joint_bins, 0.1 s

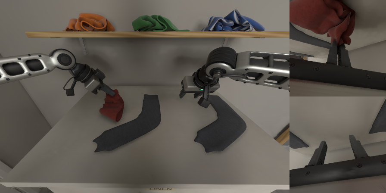R joints 107 50 -97 112 -109 76 -115, 521 -197 879, 57 -1 -82, 1 100 0, 55. L joints 106 51 -99 95 109 -54 155, 544 153 882, 37 -51 -78, 89 45 12, 5. Torso joints 224. Base. Head 0 32. Camera 130 0 1119, 85 0 -53, 0 -100 0

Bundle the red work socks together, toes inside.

128 128 128 128 128 128 128 127 128 128 128 129 128 128 128 11 128 128 128 128 128 128
